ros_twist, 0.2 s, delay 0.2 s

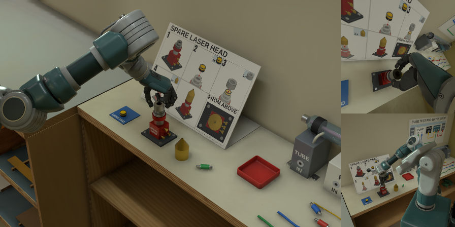R 515 -405 136, 1 1 -100, 32 -95 0, 37, tips 15 21 124, 24 73 125, 6 73 125, -10 40 66, -21 39 59. Base. Camera -966 -790 1222, 78 18 -59, 24 -97 1

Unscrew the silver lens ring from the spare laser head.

twist: {linear: {x: -0.003, y: -0.003, z: 0.004}, angular: {x: -0.03, y: 0.00, z: 2.04}}
gripper: {position: 0.014}
thumb: {thumb_x: 0.010, thumb_y: 0.104, thumb_z: -0.040}
index: {index_x: -0.006, index_y: -0.038, index_z: -0.015}
middle: {middle_x: -0.003, middle_y: -0.036, middle_z: -0.021}
ring: {ring_x: 0.000, ring_y: -0.004, ring_z: -0.014}
little: {little_x: 0.003, little_y: 0.000, little_z: -0.007}
cmd_vel: {linear: {x: 0.000, y: 0.000}, angular: {z: 0.00}}
